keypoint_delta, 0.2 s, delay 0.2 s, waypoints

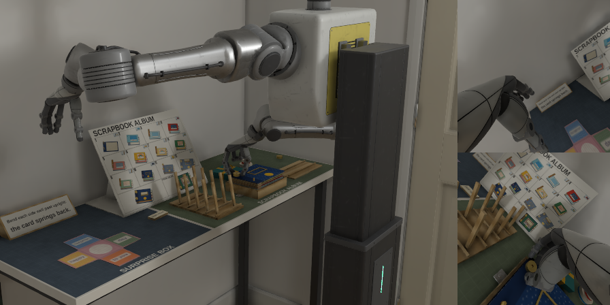R 31 693 2065, 0 100 0, -93 0 37, 29, tips 15 28 134, 26 77 136, 6 70 134, -11 44 65. L -436 428 1606, 0 100 0, 79 0 -62, 104, tips 9 10 133, 25 -112 135, 6 -113 135, -11 -113 131. Base. Camera 766, 0 29 96, 100 0 0

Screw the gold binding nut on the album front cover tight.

R500501503495500529506500469t501506501i500492500m501502502r500499506 L500500501501499500500500499 B500500500
